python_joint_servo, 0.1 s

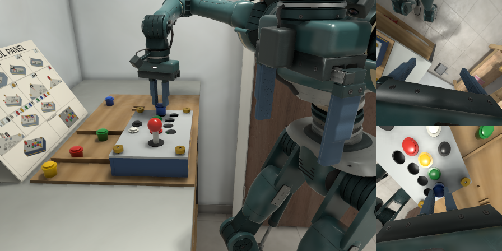R joints 111 62 -114 125 -86 80 11, 367 -248 110, 0 0 -100, 76 -65 0, 23. L joints 106 71 -78 123 -70 109 -123, 335 289 256, 0 0 -100, 0 100 0, 110. Torso joints 406. Base. Camera 546 537 401, -29 -86 -42, -95 32 -1
right.servo_j([1.931, 1.083, -1.998, 2.179, -1.492, 1.391, 0.191])
right.gripper.move(0.023)
left.servo_j([1.856, 1.232, -1.368, 2.155, -1.216, 1.903, -2.149])
left.gripper.move(0.110)
torso.move(0.406)
base.move(0.000, 0.000, 0.000)

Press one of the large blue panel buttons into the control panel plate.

right.servo_j([1.903, 1.081, -2.009, 2.178, -1.524, 1.367, 0.197])
right.gripper.move(0.000)
